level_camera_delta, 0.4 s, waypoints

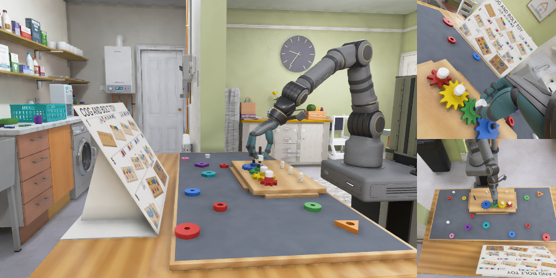R 161 172 843, 0 100 0, -99 0 -11, 15, tips 13 25 104, 17 52 105, 4 53 105. Base. Camera 265, 0 14 99, 100 -1 0

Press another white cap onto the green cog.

R497504506500502500485t501507498i500495498m500497499 B500500500
